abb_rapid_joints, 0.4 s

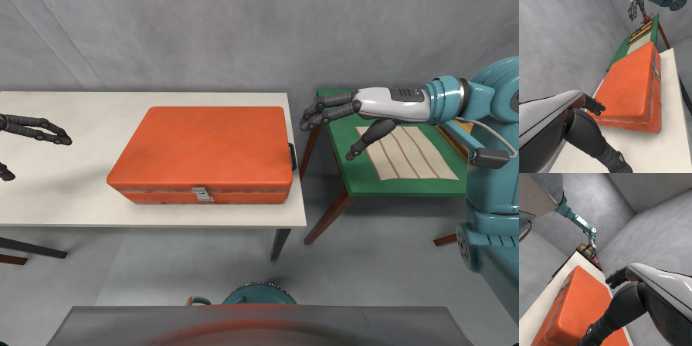R joints 44 39 -5 128 98 -80 -18, 417 -132 261, 12 49 -87, 21 84 50, 96, tips 15 -12 123, 22 105 124, 4 106 126. L joints 103 103 -83 101 126 -66 -51, 416 472 213, 12 -12 -99, -71 69 -17, 96, tips 15 13 123, 21 -105 124, 4 -106 125. Torso joints 229. Base. Head 0 54. Camera 177 0 492, 58 0 -82, 0 -100 0
T_ROB_R: MoveAbsJ [44.0,38.6,-4.6,128.2,97.7,-80.1,-18.0], vmax, fine, tool0;
T_ROB_R: g_MoveTo 96.0;
T_ROB_R: Set_thumb [15.1,-12.4,122.7];
T_ROB_R: Set_index [21.5,105.3,124.1];
T_ROB_R: Set_middle [3.9,106.4,125.6];
T_ROB_L: MoveAbsJ [102.7,102.7,-83.3,100.9,126.5,-65.9,-51.1], vmax, fine, tool0;
T_ROB_L: g_MoveTo 96.0;
T_ROB_L: Set_thumb [14.7,12.5,122.6];
T_ROB_L: Set_index [20.6,-105.4,124.3];
T_ROB_L: Set_middle [3.9,-106.1,125.3];
Set_torso [229.3];
Set_base [0.0,0.0,0.0];
Set_head [0.1,54.5];

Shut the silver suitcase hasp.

T_ROB_R: MoveAbsJ [44.0,38.6,-4.7,128.1,97.6,-80.1,-18.1], vmax, fine, tool0;
T_ROB_R: g_MoveTo 95.5;
T_ROB_R: Set_thumb [15.7,-11.8,123.8];
T_ROB_R: Set_index [21.5,105.4,124.0];
T_ROB_R: Set_middle [3.9,106.1,125.5];
T_ROB_L: MoveAbsJ [102.7,102.7,-83.3,100.8,126.4,-65.8,-51.1], vmax, fine, tool0;
T_ROB_L: Set_thumb [15.0,11.6,123.3];
T_ROB_L: Set_index [20.1,-105.7,124.2];
T_ROB_L: Set_middle [3.9,-106.0,125.1];
Set_base [-89.6,-0.1,0.2];
Set_head [-0.1,54.4];
